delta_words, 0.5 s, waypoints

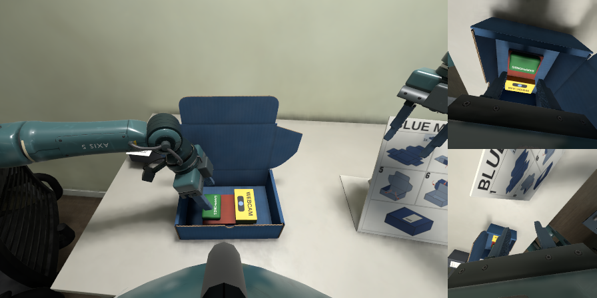R 349 260 288, -11 99 -10, 61 -2 -79, 50. L -40 441 295, 34 94 0, 2 -1 100, 62. Base. Head 0 44. Camera 534, 0 70 72, 100 0 0

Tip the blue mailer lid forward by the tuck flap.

R left 28 up 47 away 6 tipnear 21 cw 53 tipleft 7 L left 47 up 59 near 27 tipaway 8 cw 48 tipleft 4 close 61
